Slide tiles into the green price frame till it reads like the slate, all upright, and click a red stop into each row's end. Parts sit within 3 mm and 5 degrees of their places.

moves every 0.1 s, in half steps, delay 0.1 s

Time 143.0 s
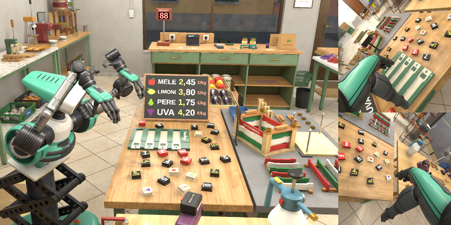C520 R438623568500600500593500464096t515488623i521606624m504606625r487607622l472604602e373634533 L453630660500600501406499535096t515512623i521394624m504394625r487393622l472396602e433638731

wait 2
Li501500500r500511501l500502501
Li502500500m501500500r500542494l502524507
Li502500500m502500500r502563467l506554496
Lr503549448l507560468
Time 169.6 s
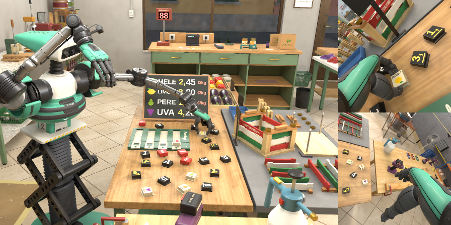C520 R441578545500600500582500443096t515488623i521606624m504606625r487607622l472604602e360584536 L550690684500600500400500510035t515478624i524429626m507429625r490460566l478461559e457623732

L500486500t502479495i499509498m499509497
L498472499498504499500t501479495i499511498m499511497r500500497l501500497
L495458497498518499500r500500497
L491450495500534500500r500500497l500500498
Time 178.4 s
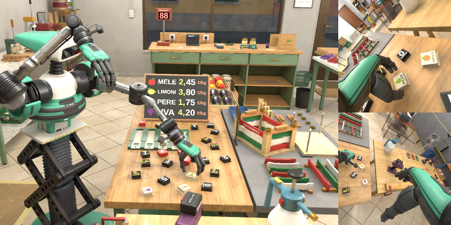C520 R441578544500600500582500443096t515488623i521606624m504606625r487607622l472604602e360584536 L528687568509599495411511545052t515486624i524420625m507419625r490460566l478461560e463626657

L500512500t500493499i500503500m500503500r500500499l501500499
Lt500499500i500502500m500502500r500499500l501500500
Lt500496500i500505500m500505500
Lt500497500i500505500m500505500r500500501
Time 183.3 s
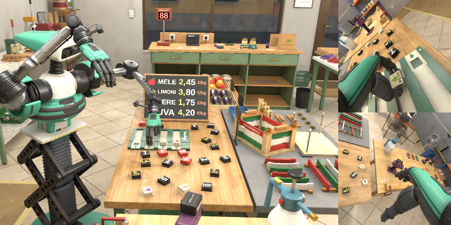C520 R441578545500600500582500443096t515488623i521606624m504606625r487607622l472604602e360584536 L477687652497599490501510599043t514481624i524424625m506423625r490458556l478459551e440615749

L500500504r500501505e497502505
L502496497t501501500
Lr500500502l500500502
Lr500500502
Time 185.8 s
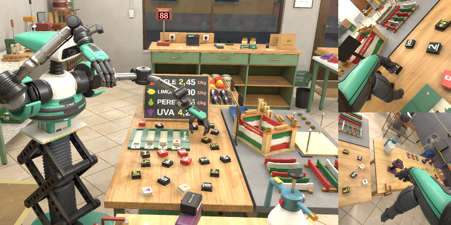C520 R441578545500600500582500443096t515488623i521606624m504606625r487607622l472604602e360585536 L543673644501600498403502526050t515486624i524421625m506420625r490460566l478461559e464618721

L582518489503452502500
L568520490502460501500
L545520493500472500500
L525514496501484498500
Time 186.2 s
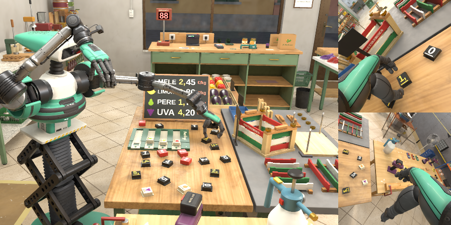C520 R441578544500600500582500443096t515488623i521606624m504606625r487607622l472604602e360584536 L560677642499600499400499493050t515486624i524421625m506420625r490460566l478461559e470620699

L512508500503492499500
hold
L500500500501500498500
hold
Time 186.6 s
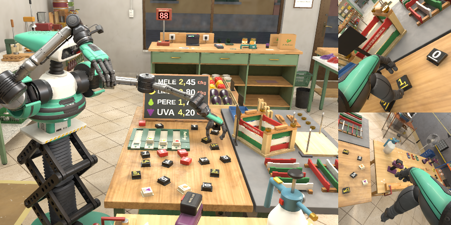C520 R441578545500600500582500443096t515488623i521606624m504606625r487607622l472604602e360584536 L562678642499600500401499488050t515486624i524421625m506420625r490460566l478461559e471621692

hold
L501518503500498500500
L502536501
L502544501500498500500
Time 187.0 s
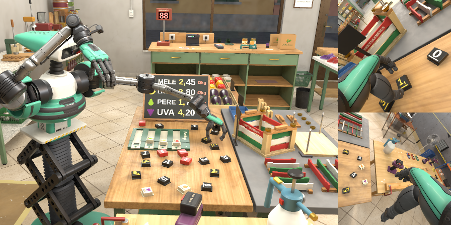C520 R441578545500600500582500443096t515488623i521606624m504606625r487607622l472604602e360584536 L562681642500600500401500487050t515486624i524421625m506420625r490460566l478461559e471622692

L501542498t500497500i500503500m500503500
L500534500t500491500i500508500m500508500
L500522500t500499500i500501500m500502500
L499512502t500493500i500502500m500502500r500500499
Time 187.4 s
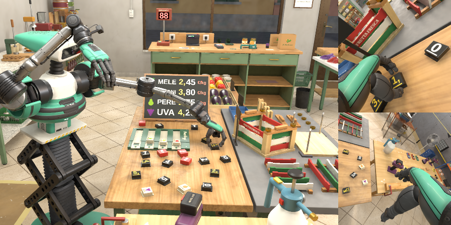C520 R441578545500600500582500443096t515488623i521606624m504606625r487607622l472604602e360584536 L563689642500600500401500487040t515481624i524426625m506425625r490460566l478461559e470625689

Lt500499500i500502500m500502500r500499500
L500500500t500497500i500505500m500505500
Lt500497500i500505500m500505500r500500501
Li500504500m500504500
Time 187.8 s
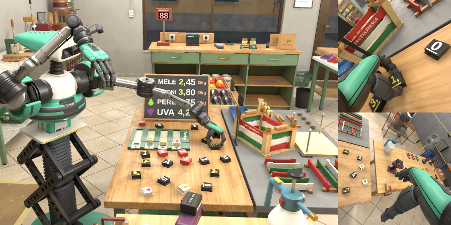C520 R441578545500600500582500443096t515488623i521606624m504606625r487607622l472604602e360584536 L563690642500600500401500487036t515479624i524428625m506428625r490459566l478461559e470626689

Lt500493499i500502500m500502499r500500499
L498498499t501485497i499505499m500505498r500500497l501499498
L498486499t502478494i499509497m499509496
L498470499t502480495r500500497l501500497e502480508
L487444499500502500500t502479495i499511498m499511497r500500497l500500498
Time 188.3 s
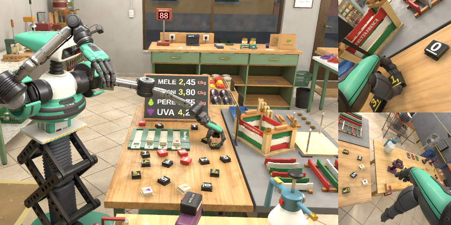C520 R441578545500600500582500443096t515488623i521606624m504606625r487607622l472604602e360584536 L563689642500600500401500487032t515476624i524429625m506429625r490460564l479460557e470626689

L468428500i499511498m500511497r500500497l500500498
L432436499500504500500r500500497l500500498
L398454498500506500500
L378474496499506502500t501480495m500510497r500499497l500499498
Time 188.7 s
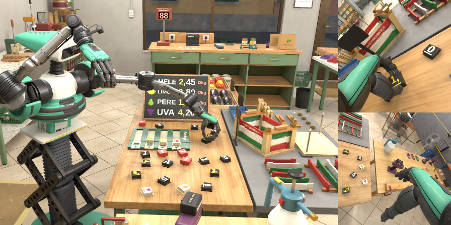C520 R441578545500600500582500443096t515488623i521606624m504606625r487607622l472604602e360584536 L552676641501600500401501489032t515476624i524430625m506430625r490460560l479460555e470620700

L370488494501506503500e480488569
L369498493501506503500t501482495i499509498m499509497l500499498
L369500493501506503500r499499498l500499498
L368502495501508503500t501483495
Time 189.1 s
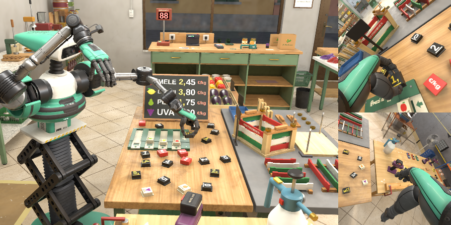C520 R441578545500600500582500443096t515488623i521606624m504606625r487607622l472604602e360584536 L525673640501600500400501493032t515476624i524430625m506430625r490459558l478459552e466617716

L368502495501508503500t501482495r500499499
L368508495501506503500t501481495i499510498r500498499
L370512494501506503500t502479494m500510497e494500510
L385520493i499511497e500502504
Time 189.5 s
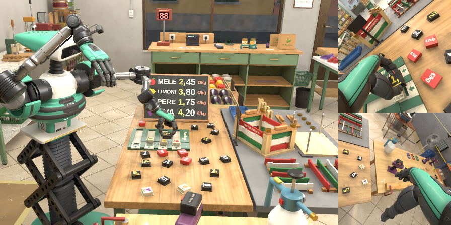C520 R441578545500600500582500443096t515488623i521606624m504606625r487607622l472604602e360584536 L496674639501600499400501498032t515476624i524430625m506430625r490457556l478458551e462618724

L406526496501504503500e502508492
L436528496
L463522497501504503500
L482512499502502501500
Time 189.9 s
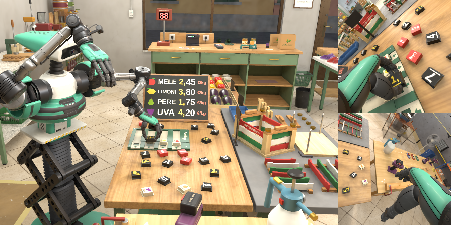C520 R441578545500600500582500443096t515488623i521606624m504606625r487607622l472604602e360584536 L479679638500600499400500501032t515476624i524430625m506430625r490457556l478458551e462619724

hold
hold
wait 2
L501518503499500490500
L499532506499498481500
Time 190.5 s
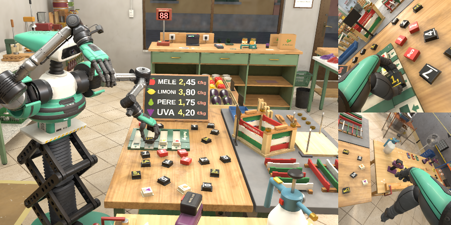C520 R441578545500600500582500443096t515488623i521606624m504606625r487607622l472604602e360584536 L477680638500600500400500502032t515476624i524430625m506430625r490457556l478458551e463620723

L495528504
L497516501500500496500
L496508500499500502500
L493504501500500504500
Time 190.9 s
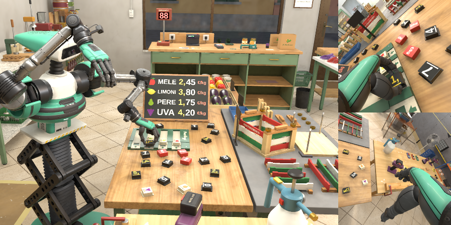C520 R441578545500600500582500443096t515488623i521606624m504606625r487607622l472604602e360584536 L477686639509600500400509501032t515476624i524430625m506430625r490457556l478458551e463623722

L496502503500500512500
L503502504500500516500
L503502511500500512500
L503502520
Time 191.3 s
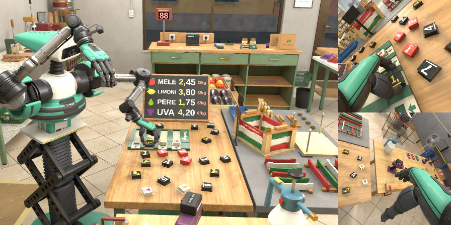C520 R441578545500600500582500443096t515488623i521606624m504606625r487607622l472604602e360584536 L477687639501600500400501501032t515476624i524429625m506429625r490457556l478458551e462622723

L502502529
L500502532t501485496i499509498m500508497
L500500525t500495499i500503499m500503499
L502500517t500501500i500499500m500499500
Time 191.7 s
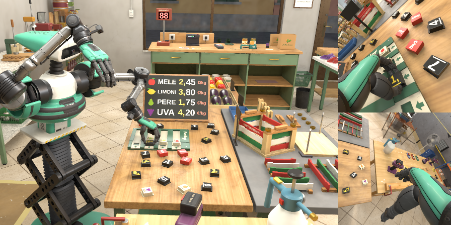C520 R441578545500600500582500443096t515488623i521606624m504606625r487607622l472604602e360584536 L477687645500600500400500501032t515476624i524430625m507429625r490457556l478458551e459621729

L500500509i500498500m500498500
Lt500501500i500498500m500498500
Lt500502500i500498500m500498500
Lt500505500i500495500m500495500r500501501l500501501
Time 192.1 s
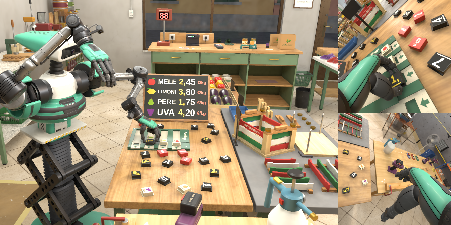C520 R441578545500600500582500443096t515488623i521606624m504606625r487607622l472604602e360584536 L477687647499600500400499501036t515478624i524427625m507427625r490457556l478458551e458621731

Lt500505500i500496500m500496500r500501502l500501504
Lr500502506l500501503
L500498500m500498500r500501504l501501505
L500486500r500503504l501501504
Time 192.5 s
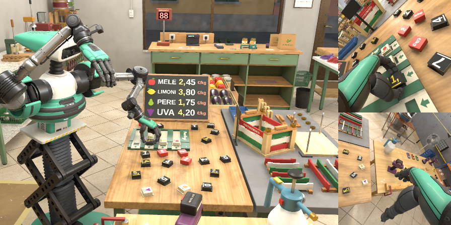C520 R441578545500600500582500443096t515488623i521606624m504606625r487607622l472604602e360584536 L477687647499600500400499501045t515483624i524423625m507423625r490458559l478460554e458621731

L501472498r500502504l501501504
L497452485500492500500m500501500l500500502
L494438465500482500500t500503500i499497500m500498500l500500502e533484450
L491454426500472500500t500504500i500496500m500497500r500499501
